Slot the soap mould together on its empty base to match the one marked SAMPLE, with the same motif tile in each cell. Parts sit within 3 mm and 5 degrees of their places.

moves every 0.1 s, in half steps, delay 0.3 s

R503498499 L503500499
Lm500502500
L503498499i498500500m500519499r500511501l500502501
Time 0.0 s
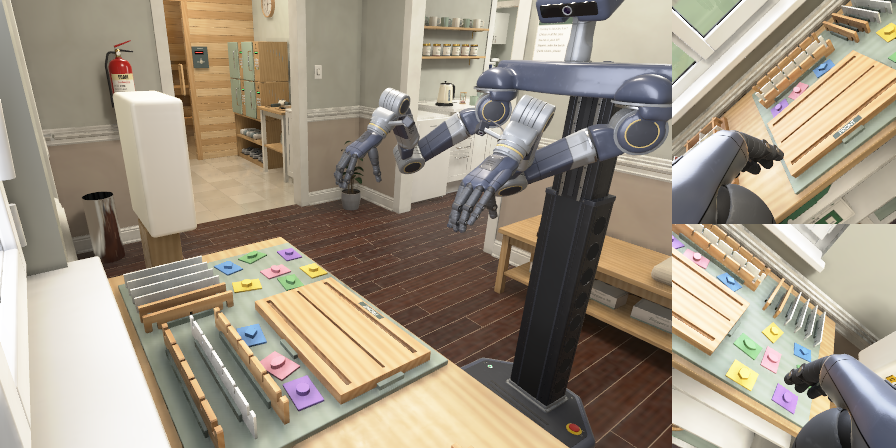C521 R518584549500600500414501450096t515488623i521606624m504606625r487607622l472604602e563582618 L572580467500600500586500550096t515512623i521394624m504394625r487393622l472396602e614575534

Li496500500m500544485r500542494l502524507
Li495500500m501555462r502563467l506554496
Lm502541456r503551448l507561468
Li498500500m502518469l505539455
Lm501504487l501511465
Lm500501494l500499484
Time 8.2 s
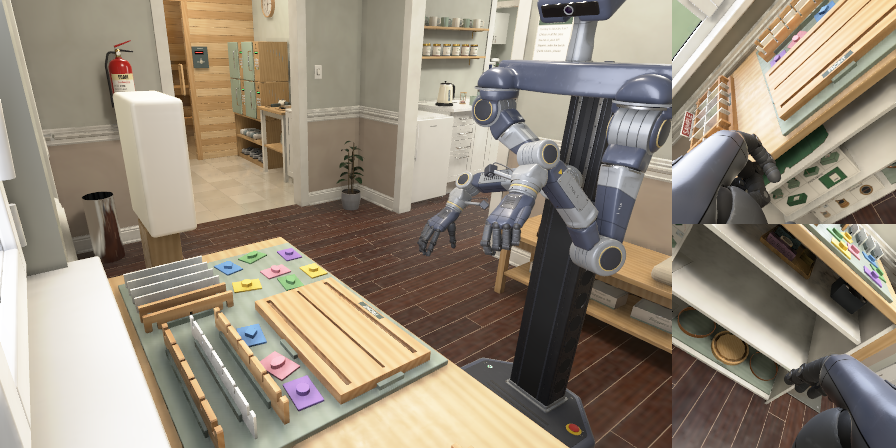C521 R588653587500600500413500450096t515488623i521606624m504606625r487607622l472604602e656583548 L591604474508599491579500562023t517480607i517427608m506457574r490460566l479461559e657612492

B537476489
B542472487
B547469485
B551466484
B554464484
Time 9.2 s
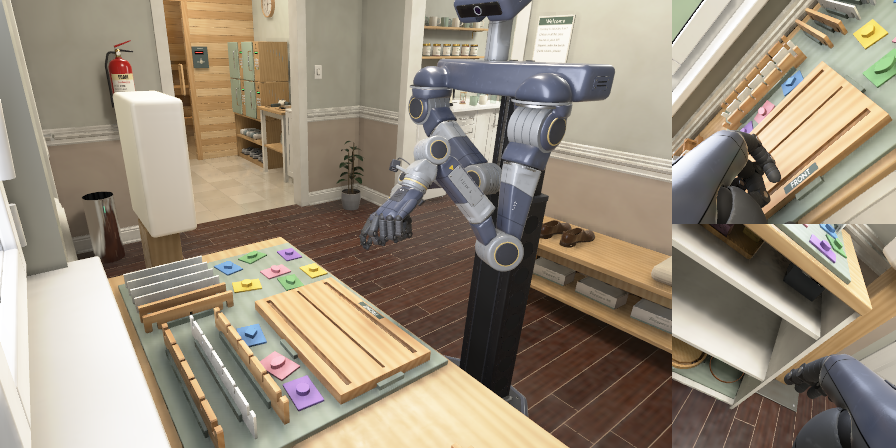C521 R533654600500600500409500459096t515488623i521606624m504606625r487607622l472604602e597583554 L524604488507599490585500553023t517480607i517427608m506457574r490460566l479461559e593612499

B547469486
B542472487
B537476489
B531480491
B524485493
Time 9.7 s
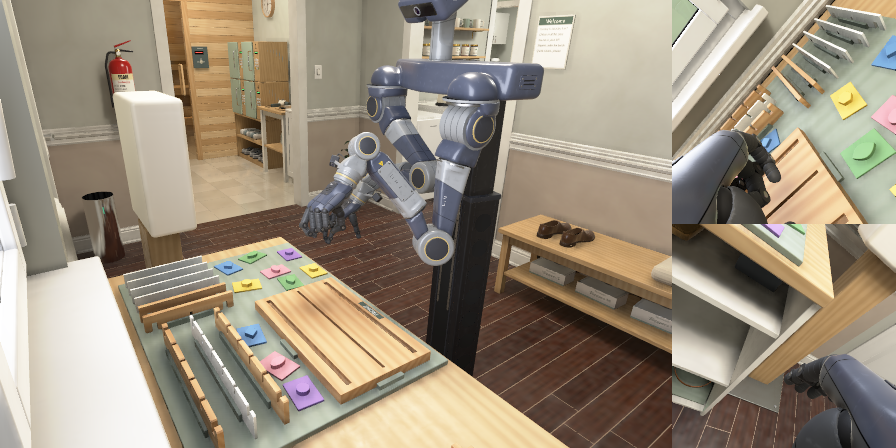C521 R502654611500600500406500465096t515488623i521606624m504606625r487607622l472604602e563583561 L487604499506599489588499548023t517480607i517427608m506457574r490460566l479461559e556612506

B516489495
B508494497
hold
hold
hold
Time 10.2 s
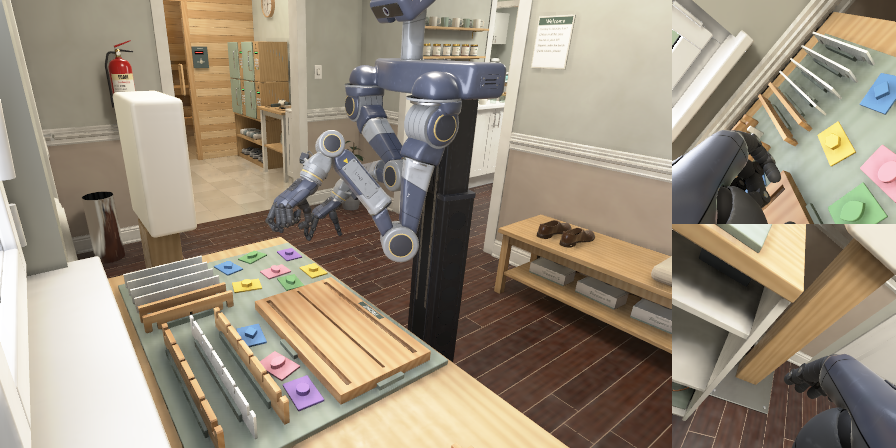C521 R489654616501600500406500467096t515488623i521606624m504606625r487607622l472604602e549583564 L472604504506599489589499546023t517480607i517427608m506457574r490460566l479461559e541612509

hold
hold
hold
hold
hold
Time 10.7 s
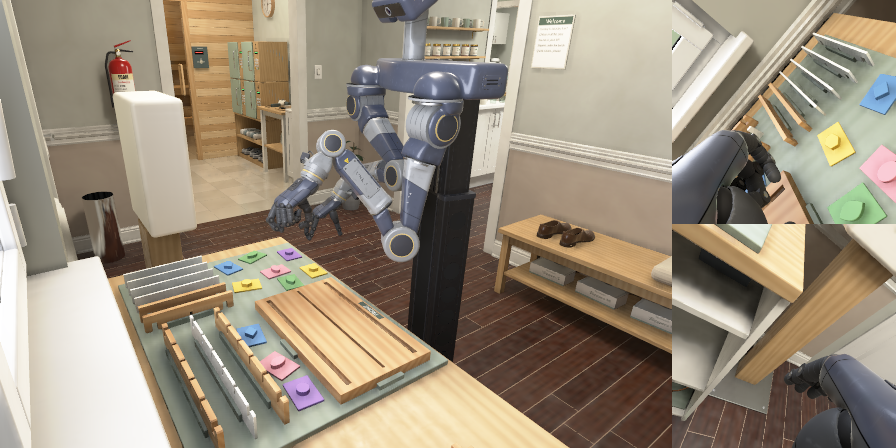C521 R490654615500600500406500467096t515488623i521606624m504606625r487607622l472604602e550583564 L472604504506599489589500546023t517480607i517427608m506457574r490460566l479461559e541612509

hold
hold
E508503
E532512
E564523
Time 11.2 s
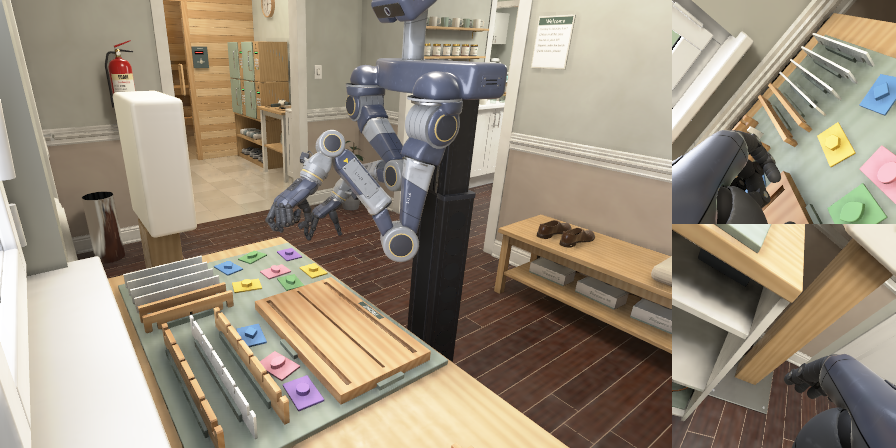C521 R490654615500600500406500467096t515488623i521606624m504606625r487607622l472604602e550583564 L472604504506599489589500546023t517480607i517427608m506457574r490460566l479461559e541612509

E595534
E614541
E615542
E598536
E565524
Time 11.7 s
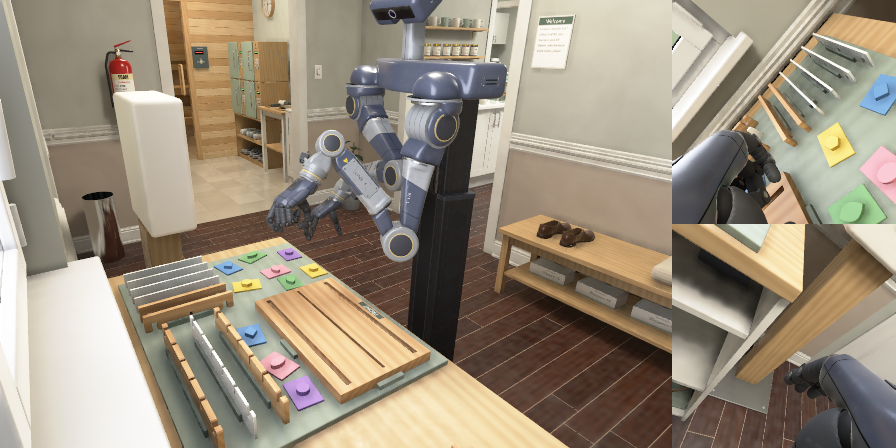C521 R490654615500600500406500467096t515488623i521606624m504606625r487607622l472604602e550583564 L472604504506599489589500546023t517480607i517427608m506457574r490460566l479461559e541612509

hold
hold
hold
hold
hold
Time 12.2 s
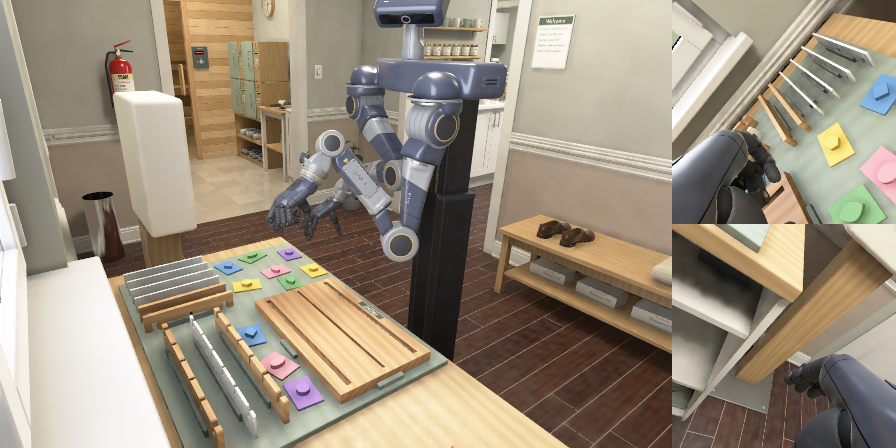C521 R490654615500600500406500467096t515488623i521606624m504606625r487607622l472604602e550583564 L472604504506599489589500546023t517480607i517427608m506457574r490460566l479461559e541612509

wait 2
R501506502e500508500 L501506502e500506500
R501522502e500522500 L501520502e500522500
R501534502e500536500 L503534501e500536500
R503538501e500540500 L503538501e497540499
R502532499e500534500 L503530501e496534497
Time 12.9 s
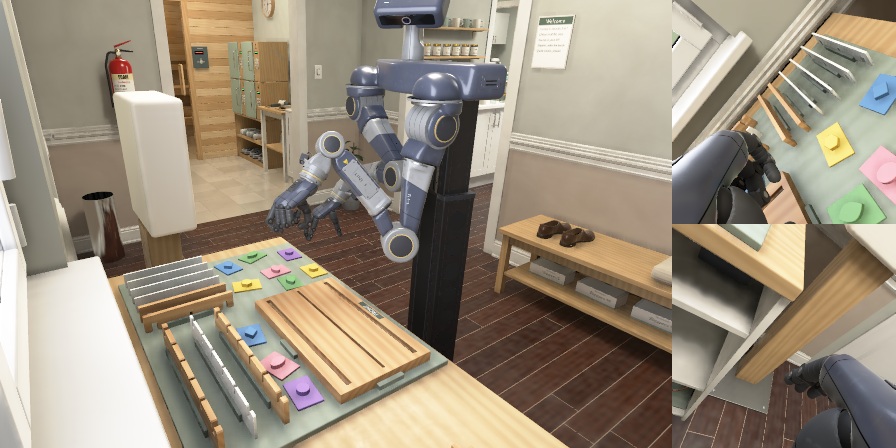C521 R490656616500600500406500467096t515488623i521606624m504606625r487607622l472604602e549585564 L472606504506599489589500546023t517480607i517427608m506457574r490460566l479461559e541614509

R500516500e500518500 L501516502e497518499
R501504502
hold
hold
hold
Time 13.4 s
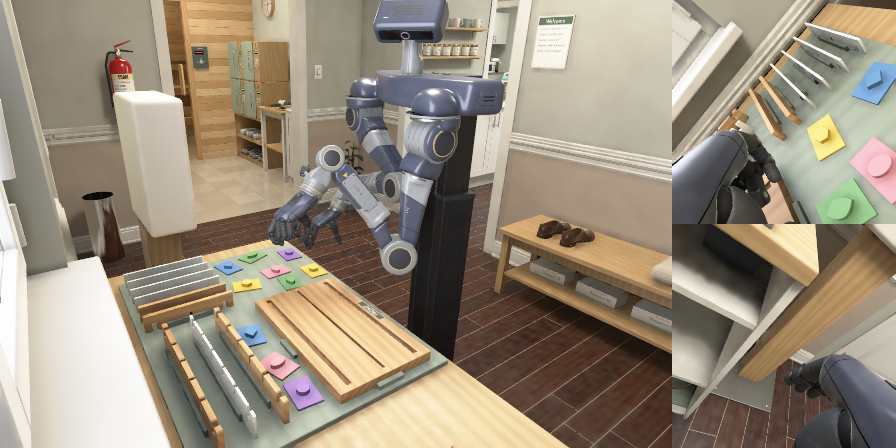C521 R490663615500600500406500467096t515488623i521606624m504606625r487607622l472604602e550592564 L472613504506599489589500546023t517480607i517427608m506457574r490460566l479461559e541621509

L501520502
L498544501
L496562502
L497572504
L499566503
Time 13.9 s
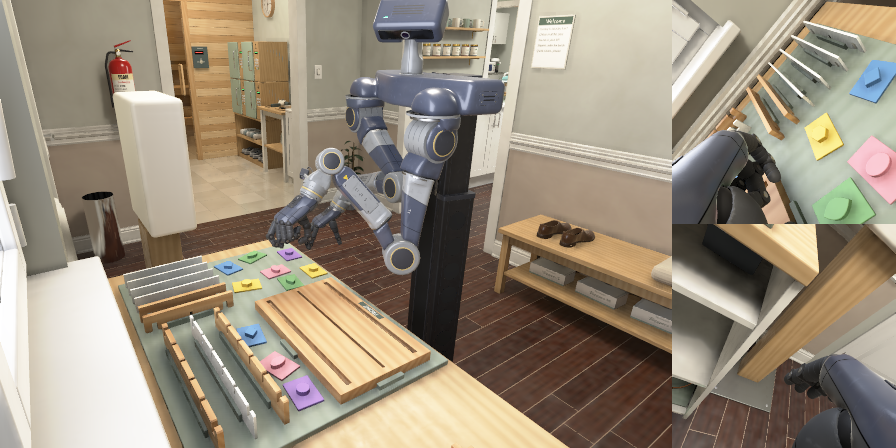C521 R490663615500600500406500467096t515488623i521606624m504606625r487607622l472604602e550592564 L472618504506599489589500546023t517480607i517427608m506457574r490460566l479461559e545622511

L501552502
L501528502
L501508502501500502500
hold
hold
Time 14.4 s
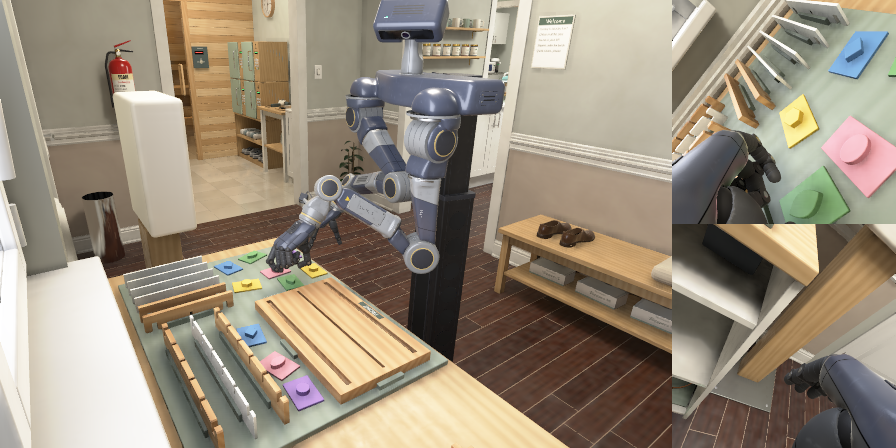C521 R490663616500600500406500467096t515488623i521606624m504606625r487607622l472604602e550592564 L471633504506599489589499546023t517480607i517427608m506457574r490460566l479461559e557623517

L502516504t500496500i500504500
L502532504498500501500t500495500i500505500
L501528502i500505500
L503518501t501497500i501505500
L503510501i501505500
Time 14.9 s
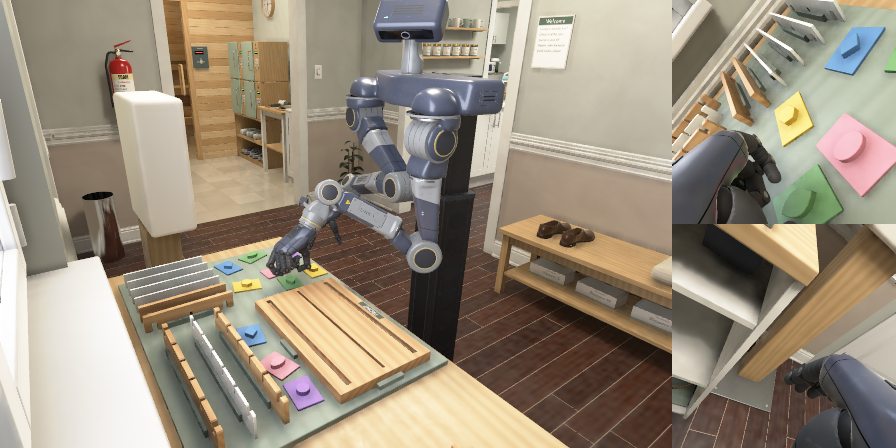C521 R490663615500600500406500467096t515488623i521606624m504606625r487607622l472604602e550592564 L471637505506599489589500546019t517477607i517430608m506457574r490460566l479461559e560624518

Lt501498500i501505500
L501500502t500498500i499500500
Lt500497500i499498500
Lt500501500i500501500
Lt500499499i501504499m500500498r500500498l500500499
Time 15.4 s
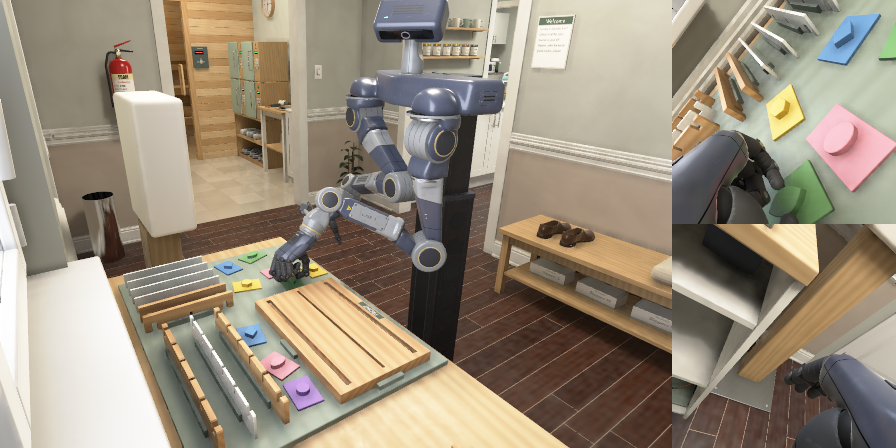C521 R490663615500600500406500467096t515488623i521606624m504606625r487607622l472604602e550592564 L471640505505599489589500546012t518473607i518436608m506457574r490460566l479461559e562623520

Lm500500497r500500497l500500497
Lt500498499i500504499m500500497
Lt500498499m500500497r500500497l501500497
Lm500500497r500500497l501499498
L503496501m500500497
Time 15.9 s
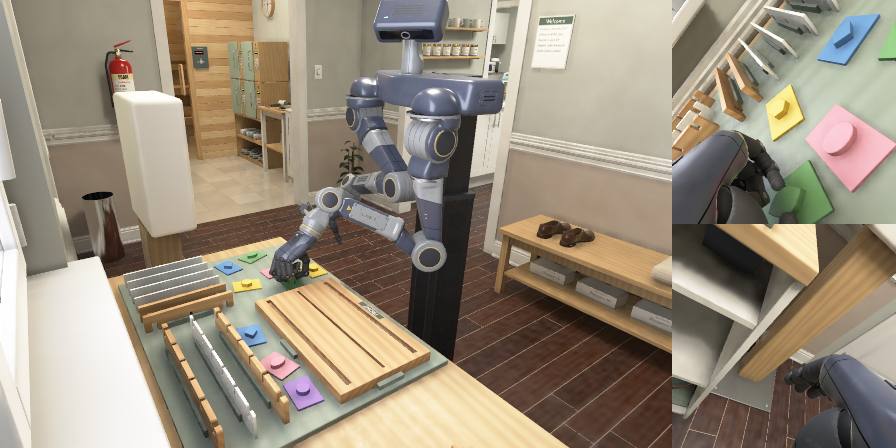C521 R490663615500600500406500467096t515488623i521606624m504606625r487607622l472604602e550592564 L471640505505599489589500546011t517472606i518437607m506457572r490460563l479461557e562623519

L503484501500504500500r500499498l500499499
L500468500500508500500
L502454495500518500500
L506448490500530500500
L509456478500534500500i501503499
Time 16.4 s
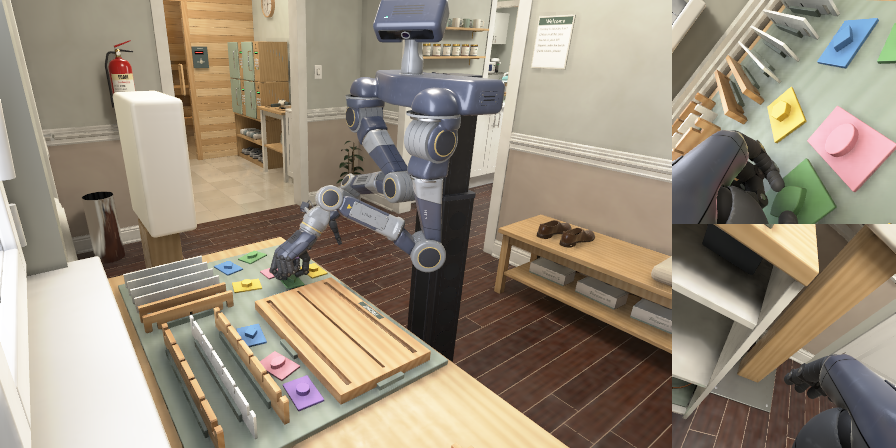C521 R490663616500600500406500467096t515488623i521606624m504606625r487607622l472604602e550592564 L471636505505599489590500543010t518471606i518437608m506457568r491459560l479460555e560624519

L513468467500534500500
L513480460500534500500
L514488457500536500500i500503499
L514494457500536500500
L513498458500534500500
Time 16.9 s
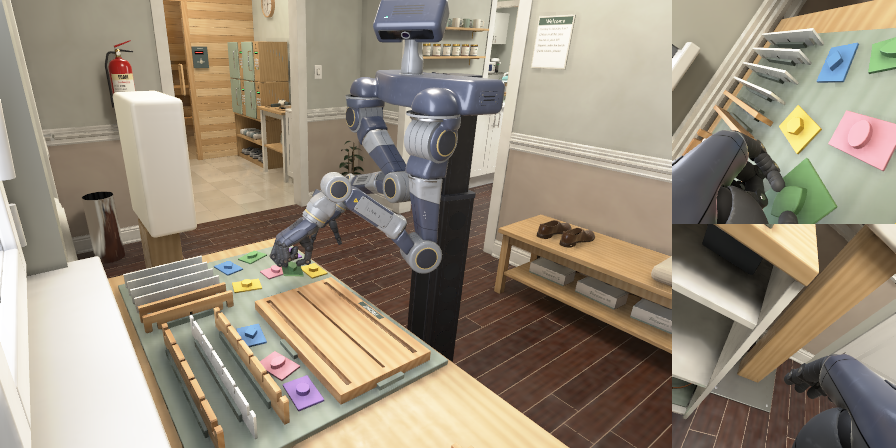C521 R490663615500600500406500467096t515488623i521606624m504606625r487607622l472604602e550592564 L473626497501599488599500513010t518471606i518437608m506457568r491459560l479460555e557623517

L513498458500534500500
L513498460500536500500t500498500
L513500460500536500500
L514500457500534500500t500498499
L514498457500534500500
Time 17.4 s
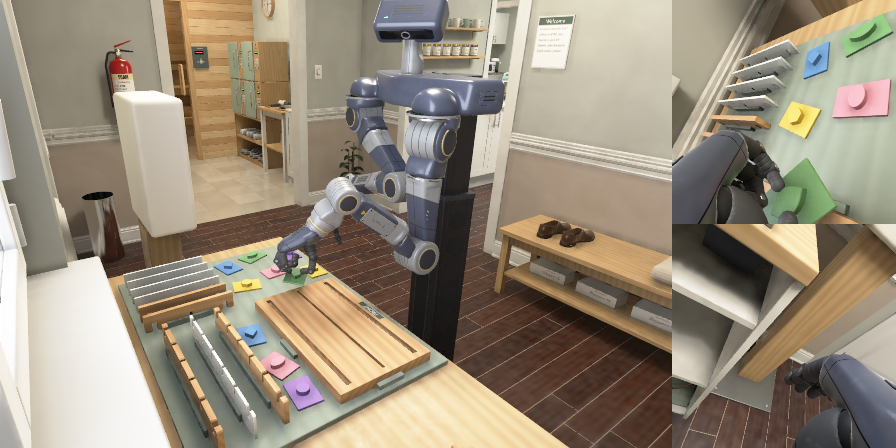C521 R490663615500600500406500467096t515488623i521606624m504606625r487607622l472604602e550592564 L476626485497599488598500479010t518472606i518437608m506457568r491459560l479460555e553623513

L513498460500534500500
L513500458500534500500
L513500458500536500500
L513502455500536500500
L515504454500534500500
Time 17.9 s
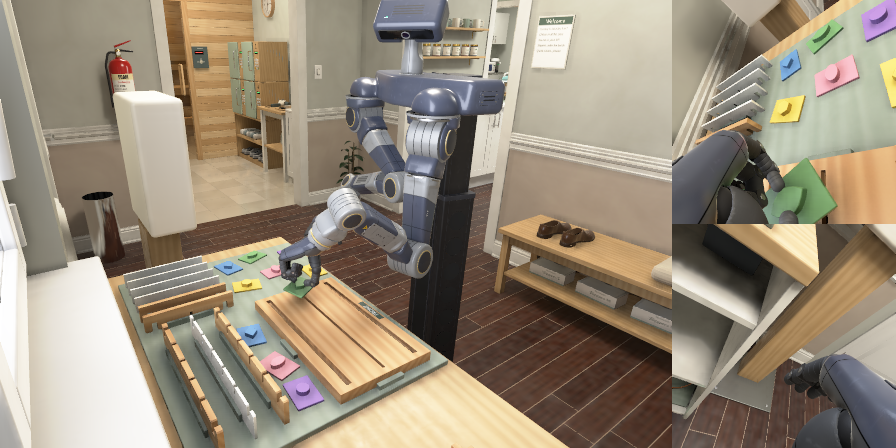C521 R490663615500600500406500467096t515488623i521606624m504606625r487607622l472604602e550592564 L479626473493599490585501448009t518471607i518437608m506457568r491459560l479460555e547621503

L515508454499534498500
L513512455499534498500
L511522468500528500500
L505528484498520501500
L503516496498510501500
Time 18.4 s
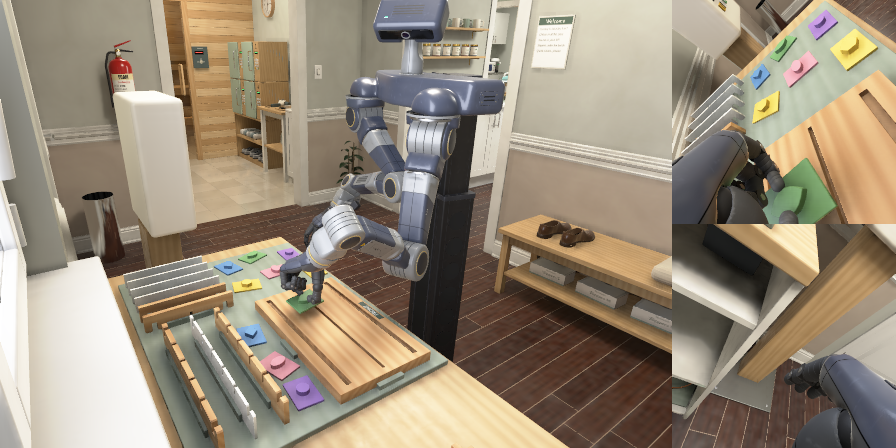C521 R490663615500600500406500467096t515488623i521606624m504606625r487607622l472604602e550592564 L483628460491599493563500422009t518471607i518437608m506457568r491459560l479460555e542615490

L503502501
hold
hold
hold
hold
L500498504
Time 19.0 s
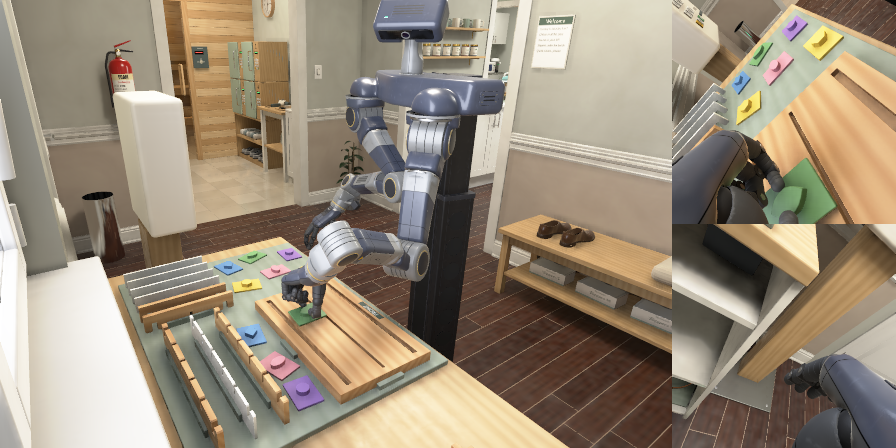C521 R490663615500600500406500467096t515488623i521606624m504606625r487607622l472604602e550592564 L483632457490599494556500417009t518471607i518437608m506457568r491459560l479460555e543615488

L498498505
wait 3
L499502503489506492500
L496508502481512485500
L497506504487508488500
L502502504496502496500
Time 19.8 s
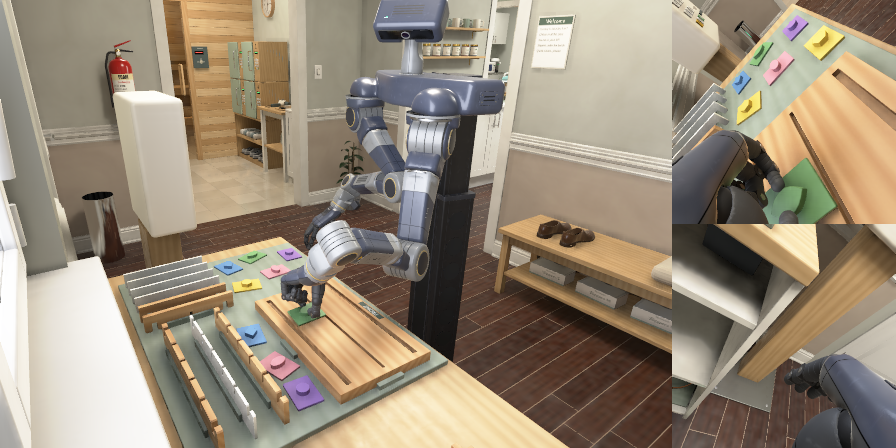C521 R490663615500600500406500467096t515488623i521606624m504606625r487607622l472604602e550592564 L483633458491599493555499417009t518471607i518437608m506457568r491459560l479460555e542615488

hold
L501500502
L501500502
hold
hold
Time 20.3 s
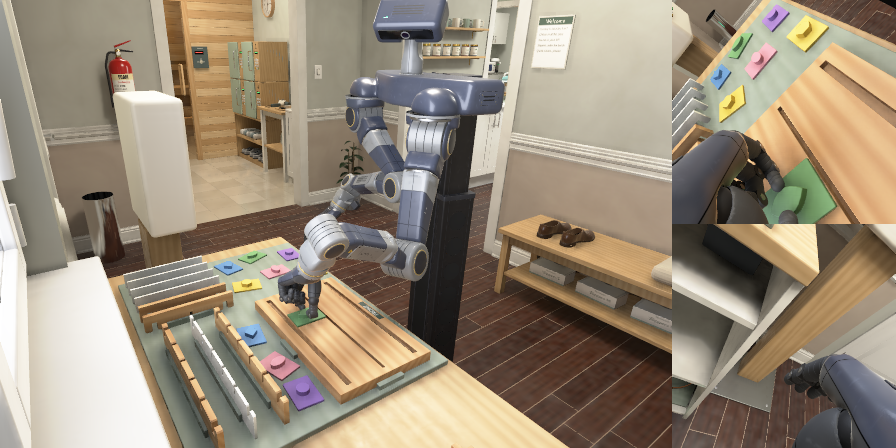C521 R490663615500600500406500467096t515488623i521606624m504606625r487607622l472604602e550592564 L483634457497599485550488414009t518471607i518437608m506457568r491459560l479460555e541614488

L501498502500498500500
L502498504500496500500
L500498504
hold
hold
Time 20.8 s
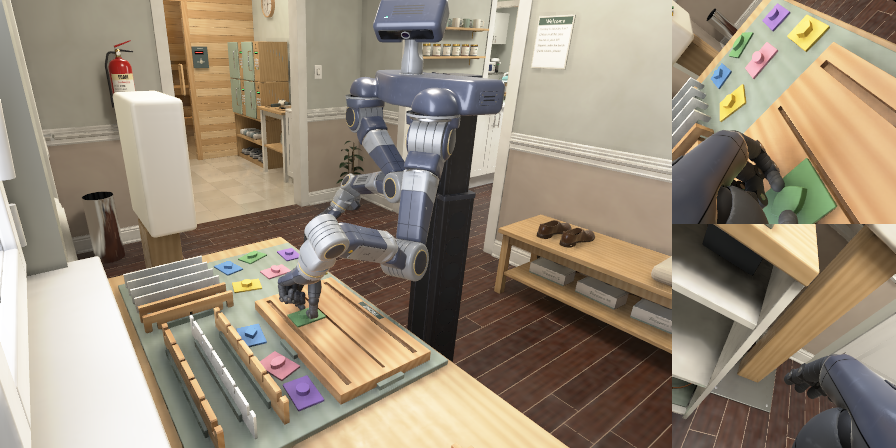C521 R490663615500600500406500467096t515488623i521606624m504606625r487607622l472604602e550592564 L483634457497599485552488415009t518471607i518437608m506457568r491459560l479460555e542614488

L501500502
hold
hold
Lt500500499
Lt500500499i500501500
